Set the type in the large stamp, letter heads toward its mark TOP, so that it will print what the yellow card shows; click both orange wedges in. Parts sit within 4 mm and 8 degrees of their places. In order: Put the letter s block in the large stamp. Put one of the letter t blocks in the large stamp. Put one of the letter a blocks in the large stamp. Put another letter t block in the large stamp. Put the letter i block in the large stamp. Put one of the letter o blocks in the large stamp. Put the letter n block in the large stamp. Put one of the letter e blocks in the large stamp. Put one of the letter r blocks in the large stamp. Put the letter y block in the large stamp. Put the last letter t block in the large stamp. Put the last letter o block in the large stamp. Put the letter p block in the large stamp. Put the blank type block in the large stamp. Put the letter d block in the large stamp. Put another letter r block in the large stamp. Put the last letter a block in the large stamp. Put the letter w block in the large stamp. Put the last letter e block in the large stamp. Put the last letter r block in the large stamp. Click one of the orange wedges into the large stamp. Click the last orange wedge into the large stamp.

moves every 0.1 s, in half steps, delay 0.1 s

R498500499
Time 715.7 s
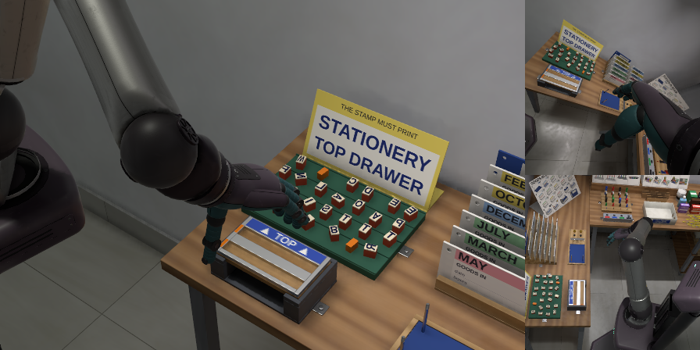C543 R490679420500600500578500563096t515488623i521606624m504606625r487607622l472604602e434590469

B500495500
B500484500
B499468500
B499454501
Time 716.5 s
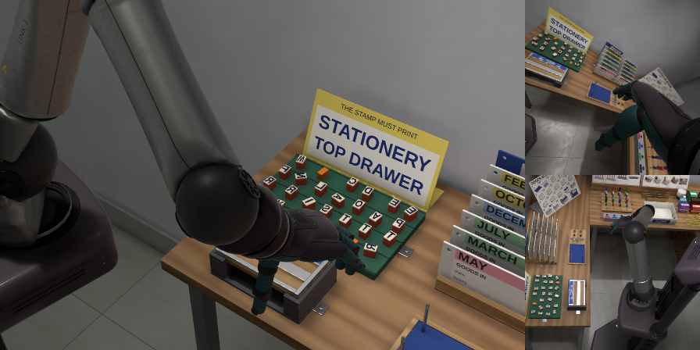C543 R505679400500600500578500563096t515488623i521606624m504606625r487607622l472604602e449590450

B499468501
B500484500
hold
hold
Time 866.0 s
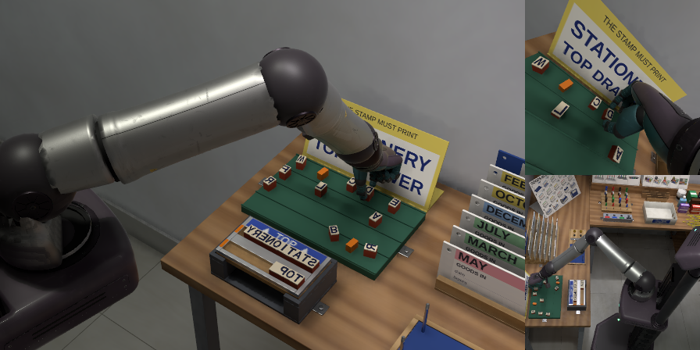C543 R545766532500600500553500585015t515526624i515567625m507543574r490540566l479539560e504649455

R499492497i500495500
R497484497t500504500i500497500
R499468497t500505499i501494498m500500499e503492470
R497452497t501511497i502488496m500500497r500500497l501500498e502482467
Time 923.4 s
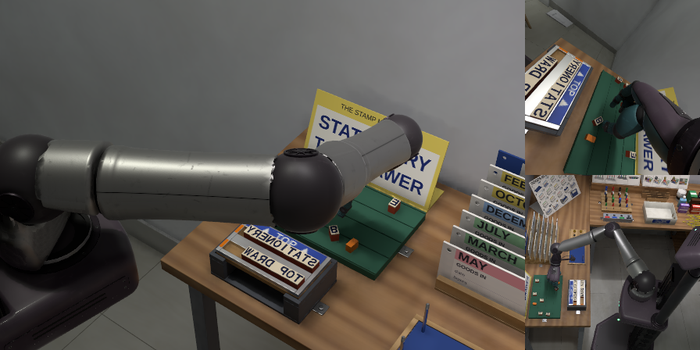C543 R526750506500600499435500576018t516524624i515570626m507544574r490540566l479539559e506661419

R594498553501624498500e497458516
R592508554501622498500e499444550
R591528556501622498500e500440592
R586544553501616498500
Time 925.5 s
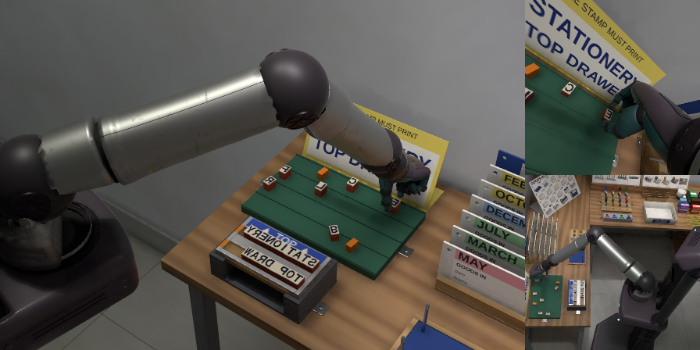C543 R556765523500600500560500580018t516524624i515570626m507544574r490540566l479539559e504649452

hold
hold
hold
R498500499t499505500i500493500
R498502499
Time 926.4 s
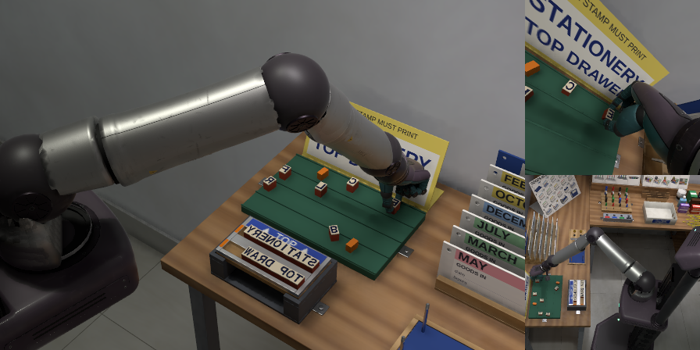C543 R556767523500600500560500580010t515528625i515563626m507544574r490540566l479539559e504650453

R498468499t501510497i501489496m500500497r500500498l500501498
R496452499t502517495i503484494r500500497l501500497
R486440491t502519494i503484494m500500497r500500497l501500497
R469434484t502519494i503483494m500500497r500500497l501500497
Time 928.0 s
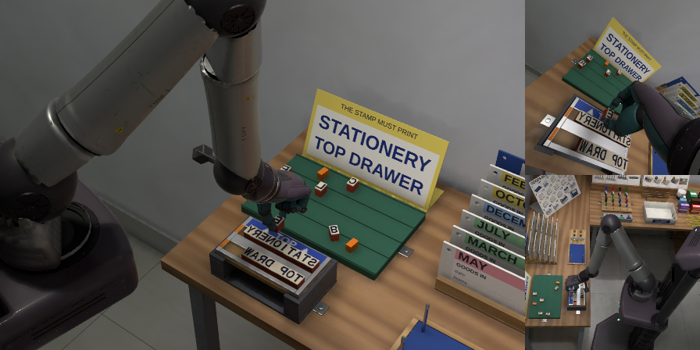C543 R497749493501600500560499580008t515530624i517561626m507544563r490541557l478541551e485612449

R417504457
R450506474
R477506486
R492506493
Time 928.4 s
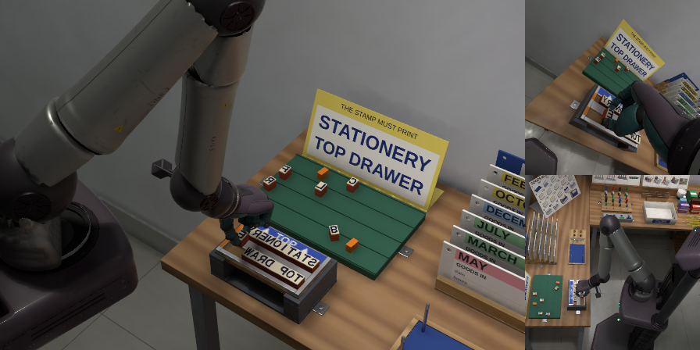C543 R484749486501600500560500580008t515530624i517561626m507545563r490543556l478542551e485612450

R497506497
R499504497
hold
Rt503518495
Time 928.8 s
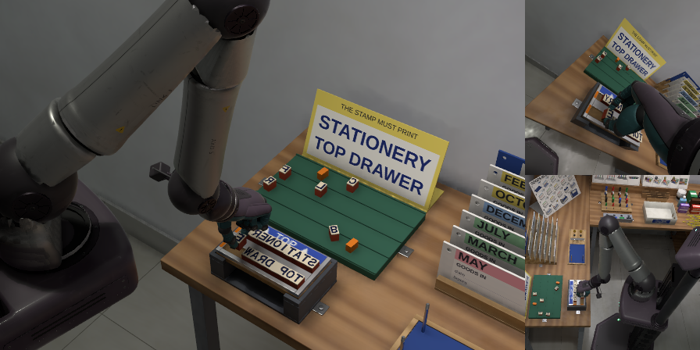C543 R483750486500600500560500580008t515530624i517561626m507545563r490543556l478542551e486613450

hold
R498500499
hold
hold
R500504500500504500500
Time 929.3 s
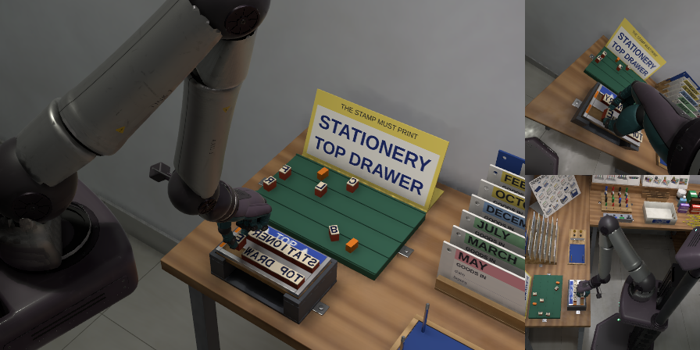C543 R483751486500600500560500580008t516530625i517561626m507545563r490543556l478542551e486614451

R502510501498508499500
R502516501
R503522499
R501524496
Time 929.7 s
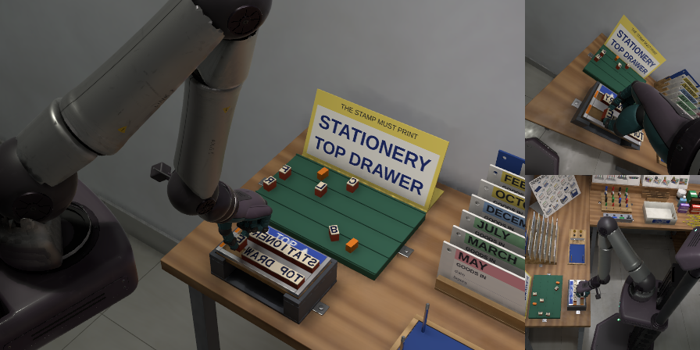C543 R483752486500600499563500578008t516530625i517561626m507545563r490543556l478542551e487615453

R501522496
R501518496
R501514496
R501508496
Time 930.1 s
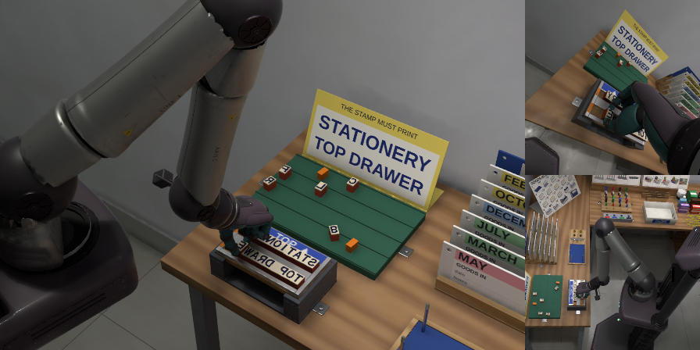C543 R484756486500600499563501578008t516530625i517561626m507545563r490543556l478542551e490619454

hold
hold
hold
Rt502514496i501487496
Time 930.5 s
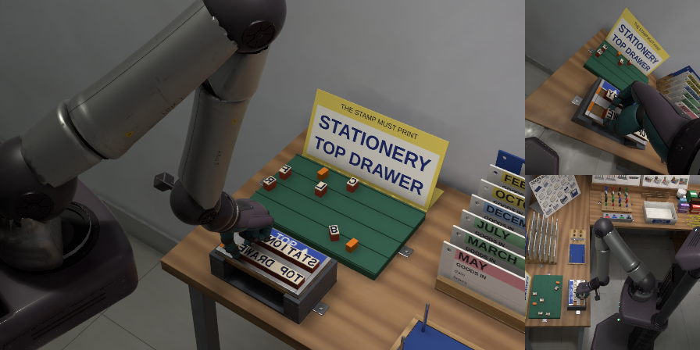C543 R484757485500600499563501578008t516530625i517561626m507545563r490543556l478542551e491620454

Rt501505499i500496499
Rt500499500i500501500
Rt500497500i501503500
Rt500495500i500504500
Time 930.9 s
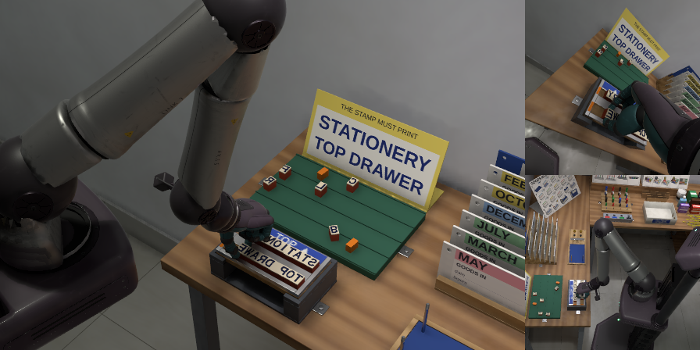C543 R484757485500600499563501578011t516528625i516563626m507545563r490543556l478542551e491620454

Rt499493499i499508499m500499505r500498504l501498502
Rt499496500i499506500m500498507r500499503l501497503
Rt499499500i499503500m500498507r500498507l500498505
Rt500501500m500500506r500500504
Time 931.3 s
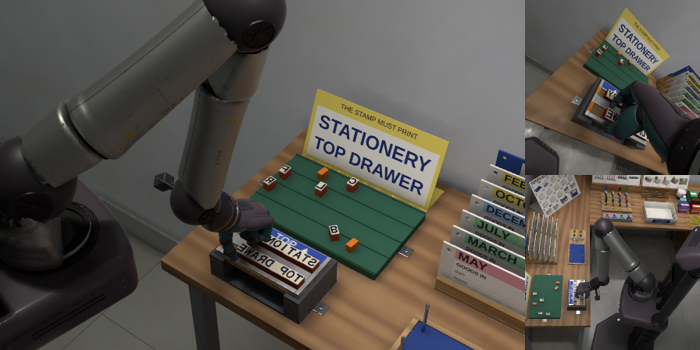C543 R484757485500600499563501578019t515522624i516569626m507544568r490542559l479539554e491620454

R500490500i499501500m499500505r500500504l500500502
R498482499m500500502r500500502l501500502
R499472497m500500502r500500502
R498470499r500500502
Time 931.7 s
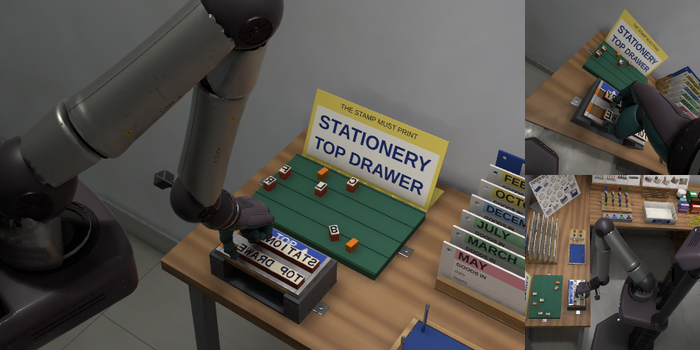C543 R484755486500600499563500578018t515523624i515570626m506543573r490541564l479539557e490619454

R501472511l500500502
R504476527500502500500r500499501
R512484556500504500500
R517492585500506500500
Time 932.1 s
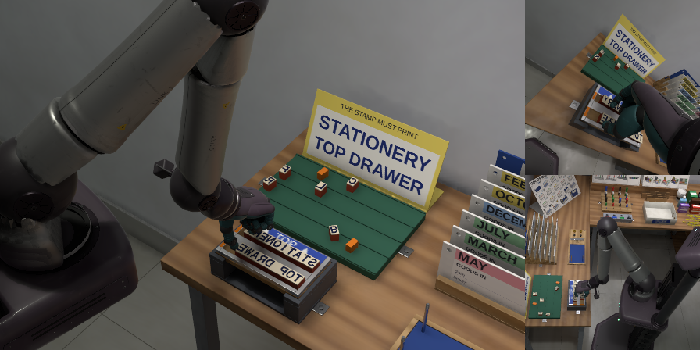C543 R485751488500600499563501577018t515523624i515570626m507543574r490541566l479539559e486614453

R522496610500506500500e471498571
R526498624502506501500e467502578
R525498632502508501500e464506581
R527500634502508501500
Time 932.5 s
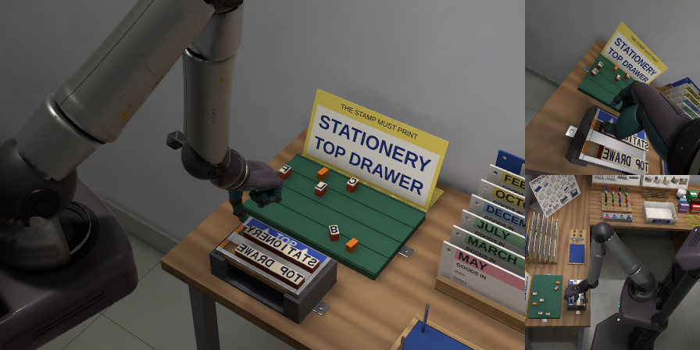C543 R489751506500600499566501575018t515523624i515570626m507543574r490540566l479539559e481613464

R527510634502508501500
R527526632502508501500
R525544621
R520554603501506498500
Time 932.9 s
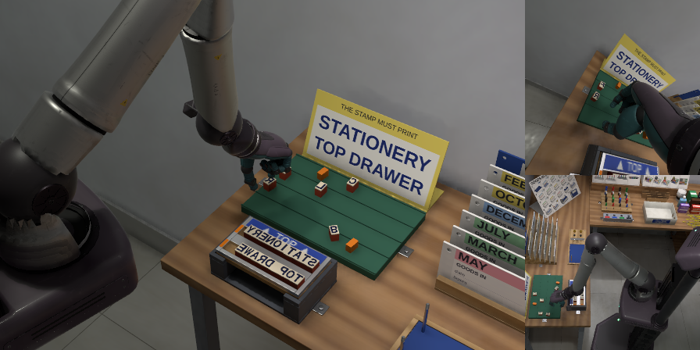C543 R493753528499600500570501572018t515523624i515571626m507543574r490540566l479539559e475616478

R513546571
R508530540
R505518516
R503512505
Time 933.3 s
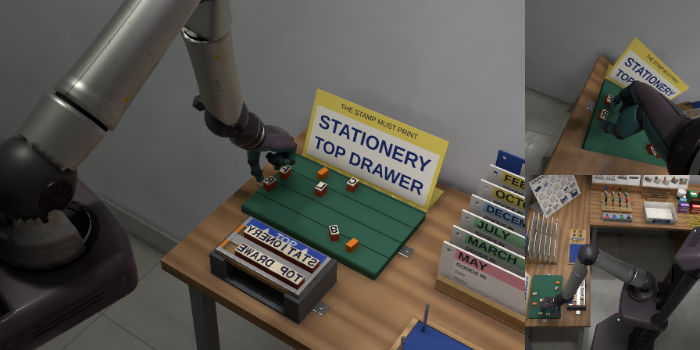C543 R496760540500600499571501570018t515523624i515571626m507543574r490540566l479539559e472625490

R500510500
R499508497
hold
hold
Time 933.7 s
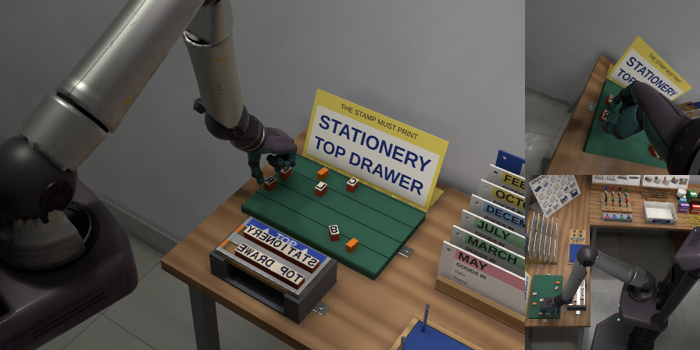C543 R496762540500600500571500570018t515523624i515571626m507543574r490540566l479539559e473627491

hold
R501506498
R501514496
R501520496
R501520496
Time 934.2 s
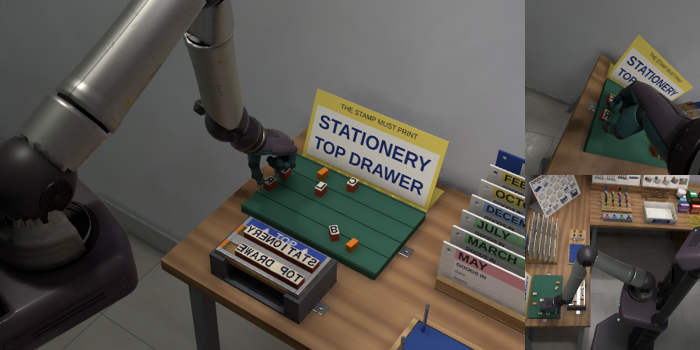C543 R496763540500600500571500570018t515523624i515571626m507543574r490540566l479539559e473628492

hold
hold
R499500497
R499500497
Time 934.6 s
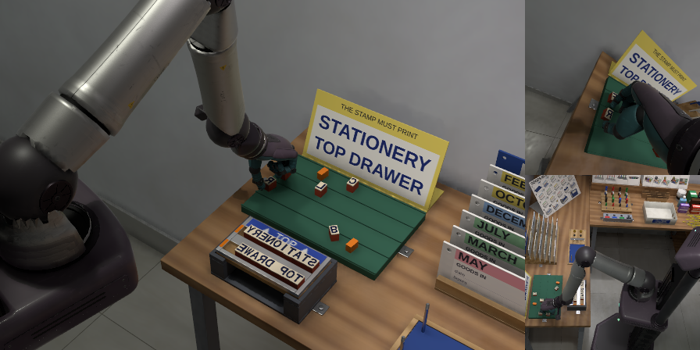C543 R496766540500600500571500570018t515523624i515571626m507543574r490540566l479539559e474630492

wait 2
R499500497t500505500i500494500
R499502497
Ri501493500
R501500498t500504500i501493500
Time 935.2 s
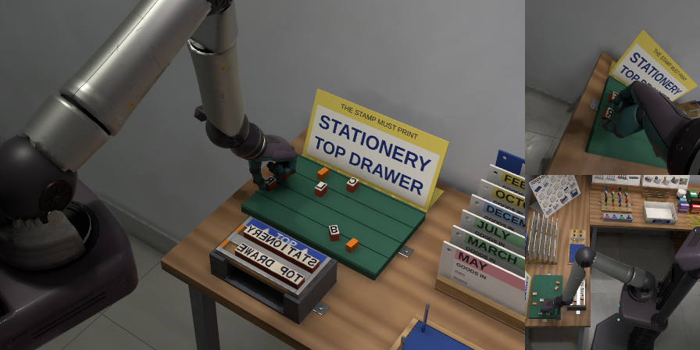C543 R496767540500600500571500570012t515527624i515566626m507543574r490540566l479539559e475631492

R501492498t500504500i501493500
R501484498t500501500i500497499
R499468497t500507498i501492497m500500499r500500499l500500499
R499452496t501514496i502486495m500500497r500500497l501500497
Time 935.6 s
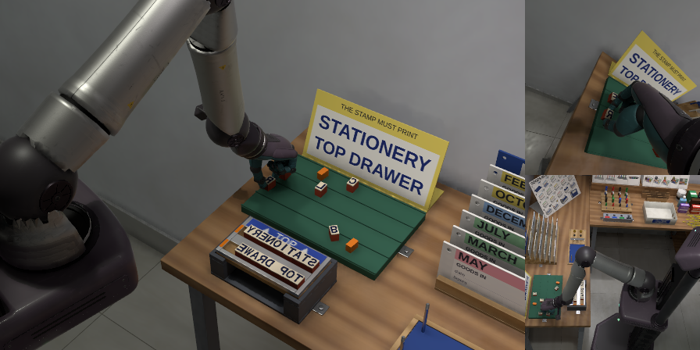C543 R496765540500600500571500570010t515528625i515562626m507543574r490540566l479539559e474630492

R495438484t502518494i503484494
R491434463500498500500m500500497r500500497l501501497
R479436428500494500500t502518495i503483494m500500497r500500497l501501497
R471442394500492500500m500500497
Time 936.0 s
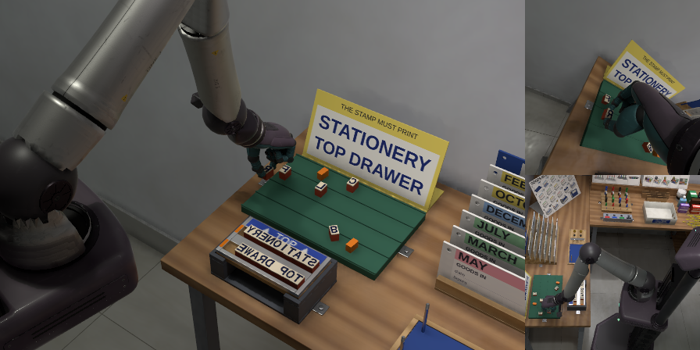C543 R495756537500600500571500571008t515530624i516561625m507544571r490540562l479540556e471622489

R459456365500490500500m500500497r500500497l500500498
R454470349500488500500e544462388
R450484339501486503500i502482494m500500497r500501497l500500498e551478386
R450492339501486503500e553490387
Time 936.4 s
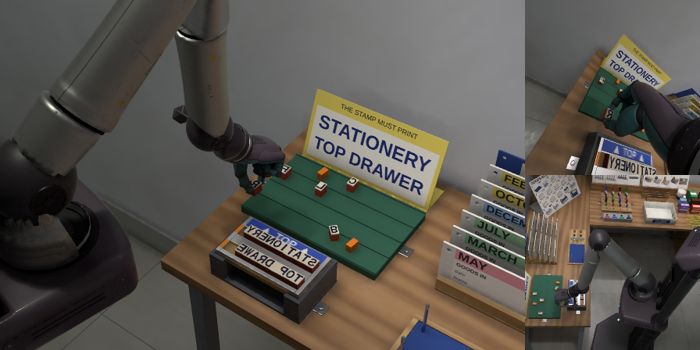C543 R489749516501600500566500575008t515530624i516561626m507544568r490540559l479540553e475613474

R452498353501488503500t502517495m500500497l500501498e547500399
R458502375499490502500m500500497r499501499e540506414
R469504413499492502500e529510440
R481506448e520510464
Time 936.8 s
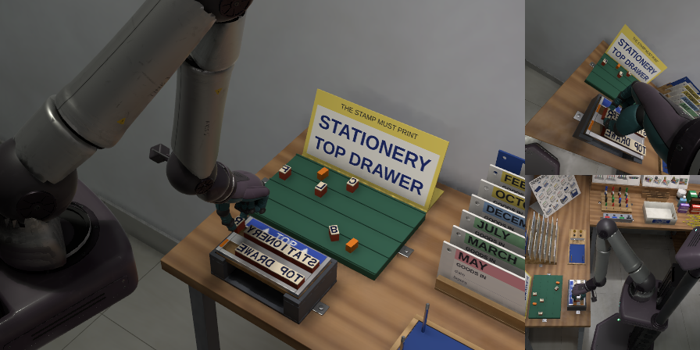C543 R482749493500600500561500579008t515530624i515561626m507544564r490541557l478541551e483612457

R491508474500498500500m500501499r500501499l500501500
R495508488
R499506496
hold
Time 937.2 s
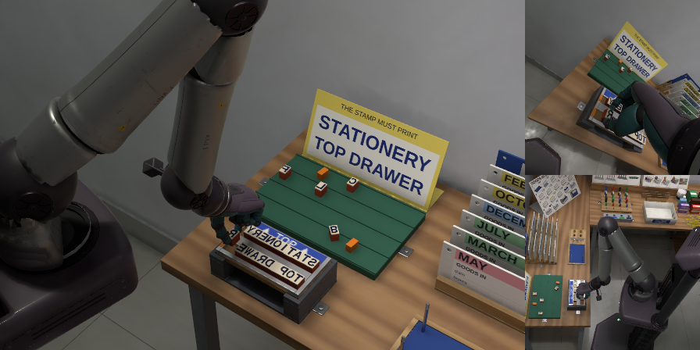C543 R480750488500600500560500580008t515530624i515561626m507545563r490542556l478542551e486614453

R500502500
hold
hold
hold
R501504498
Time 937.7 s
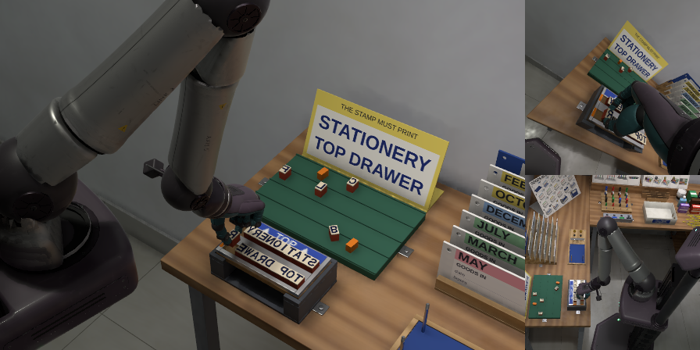C543 R480751488500600500560500580008t515530624i515561626m507545563r490542556l478542551e486614453

R500508500
R501516498
R501520498
R501524498
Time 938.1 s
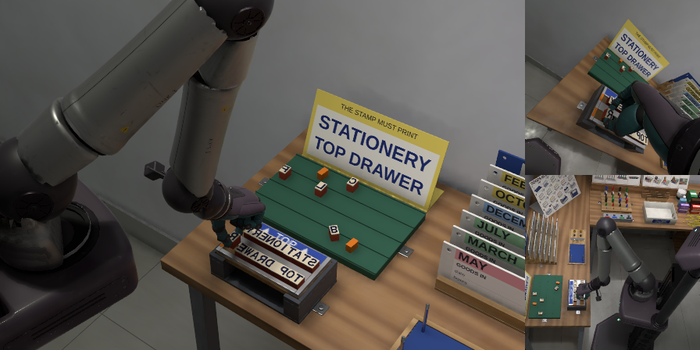C543 R480752488500600500560500580008t515530624i515561626m507545563r490542556l478542551e487616453

R501522496
R503518497
R504512495
hold
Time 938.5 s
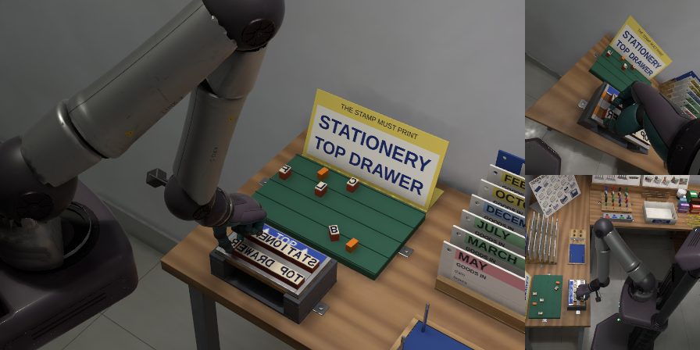C543 R481756488500600500560500580008t515530624i515561626m507545563r490542556l478542551e490620454

hold
R499502497
hold
hold
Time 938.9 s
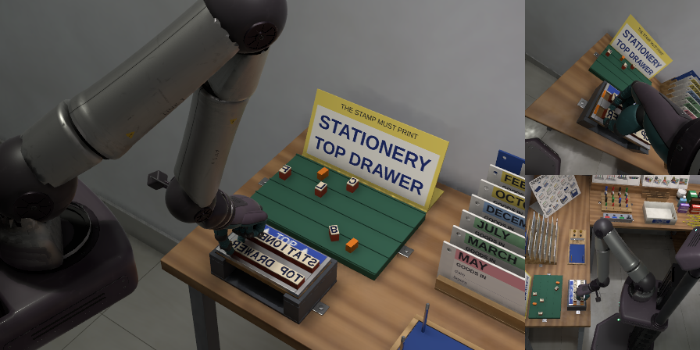C543 R481756488500600500560500580008t516530624i515561626m507545563r490542556l478542551e491621454

hold
Rt500509498i501491498
R498498499502502501500t499500500i500499500
Rt500498500i500502500
Rt500496500i499504500
R499500497500500500500t501493499i500509499m500500502r500499502l500499501
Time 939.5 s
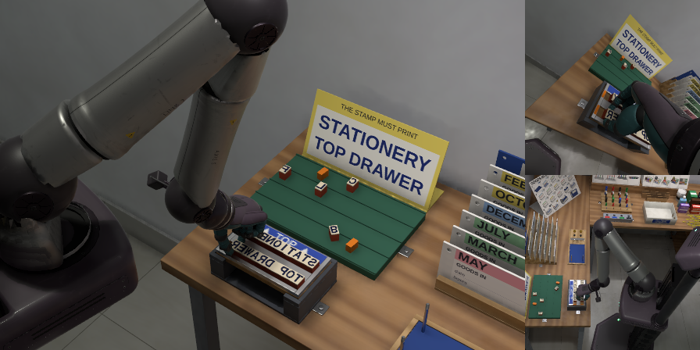C543 R481757488500600501561500579011t515528625i515562626m507545563r490542556l478542551e491621454

Rt500494500m500497504r500499504l500500503
Rt500498500i500504499m500499507l500499503
Rt499501500m499500506r500499506l501498506
R500494500m499500506
